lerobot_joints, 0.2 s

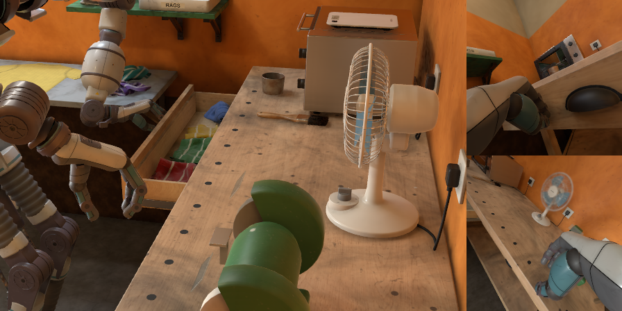R joints 109 103 -95 113 103 -41 -23, 532 -567 1003, 8 4 -100, 90 42 9, 43, tips 21 26 153, 30 90 155, 6 90 155. L joints 52 77 -118 118 -61 -103 156, 323 487 723, 71 19 -68, -57 -43 -70, 0, tips 20 -49 153, 30 -63 154, 6 -63 154. Torso joints 477. Base. Camera 956 -1598 1614, -16 89 -42, 98 18 1
{"right_j1.pos": 108.7, "right_j2.pos": 103.5, "right_j3.pos": -95.0, "right_j4.pos": 113.4, "right_j5.pos": 102.6, "right_j6.pos": -41.0, "right_j7.pos": -22.9, "right_grip.pos": 36, "right_thumb_x.pos": 20.9, "right_thumb_y.pos": 26.2, "right_thumb_z.pos": 153.4, "right_index_x.pos": 29.9, "right_index_y.pos": 89.6, "right_index_z.pos": 154.6, "right_middle_x.pos": 5.8, "right_middle_y.pos": 90.3, "right_middle_z.pos": 154.7, "left_j1.pos": 52.0, "left_j2.pos": 76.6, "left_j3.pos": -118.3, "left_j4.pos": 118.2, "left_j5.pos": -60.9, "left_j6.pos": -102.6, "left_j7.pos": 156.5, "left_grip.pos": 0, "left_thumb_x.pos": 20.3, "left_thumb_y.pos": -48.8, "left_thumb_z.pos": 152.8, "left_index_x.pos": 29.7, "left_index_y.pos": -62.6, "left_index_z.pos": 153.6, "left_middle_x.pos": 5.8, "left_middle_y.pos": -62.8, "left_middle_z.pos": 154.1, "t1.pos": 477.4, "forward.pos": 0.0, "left.pos": 0.0, "turn_left.pos": 0.0}

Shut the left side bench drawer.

{"right_j1.pos": 108.7, "right_j2.pos": 103.4, "right_j3.pos": -95.0, "right_j4.pos": 113.4, "right_j5.pos": 102.6, "right_j6.pos": -41.0, "right_j7.pos": -22.9, "right_grip.pos": 37, "right_thumb_x.pos": 21.1, "right_thumb_y.pos": 26.5, "right_thumb_z.pos": 153.4, "right_index_x.pos": 29.9, "right_index_y.pos": 89.7, "right_index_z.pos": 154.6, "right_middle_x.pos": 5.8, "right_middle_y.pos": 89.7, "right_middle_z.pos": 154.7, "left_j1.pos": 52.3, "left_j2.pos": 75.8, "left_j3.pos": -117.3, "left_j4.pos": 117.1, "left_j5.pos": -60.8, "left_j6.pos": -102.7, "left_j7.pos": 156.6, "left_grip.pos": 0, "left_thumb_x.pos": 21.8, "left_thumb_y.pos": -52.4, "left_thumb_z.pos": 152.3, "left_index_x.pos": 29.7, "left_index_y.pos": -62.5, "left_index_z.pos": 154.0, "left_middle_x.pos": 5.7, "left_middle_y.pos": -62.4, "left_middle_z.pos": 153.9, "t1.pos": 477.5, "forward.pos": 0.1, "left.pos": 0.1, "turn_left.pos": 0.0}
